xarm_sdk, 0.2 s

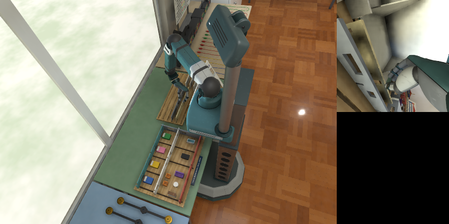R 299 -169 873, -3 63 -78, -100 0 4, 14, tips 15 32 125, 21 62 125, 5 61 126. Base. Camera -114 767 2203, 29 -50 -82, -93 -34 -12
arm.set_servo_cartesian([299.0, -169.5, 872.5, 176.7, 38.8, -92.1])
arm.set_gripper_position(126)
arm.move_thumb(15.0, 32.0, 124.7)
arm.move_index(20.9, 61.6, 125.4)
arm.move_middle(4.6, 61.0, 125.6)
base.move(0.0, 0.0, 0.0)

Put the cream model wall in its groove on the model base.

arm.set_servo_cartesian([298.6, -169.3, 868.6, 179.8, 36.7, -90.3])
arm.move_thumb(15.1, 32.0, 124.7)
arm.move_index(21.2, 61.6, 125.5)
